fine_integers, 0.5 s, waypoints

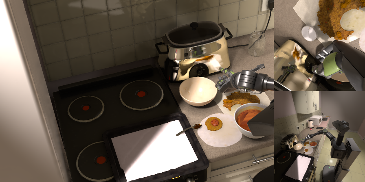R 684 -183 111, 100 3 -3, -3 1 -100, 23, tips 16 30 113, 26 70 114, 7 70 114, -12 46 63, -26 44 58. Camera -519 627 1375, 69 -24 -68, -40 -92 -7
68377,-18324,11129,-12378,12208,-11631,2335,1628,3038,11338,2551,6985,11364,671,7003,11415,-1223,4631,6349,-2642,4368,5792

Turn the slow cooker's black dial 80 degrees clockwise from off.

75910,-21036,6429,-12382,12183,-11709,2362,1635,3011,11343,2499,7097,11386,669,7022,11421,-1189,4631,6347,-2605,4369,5799
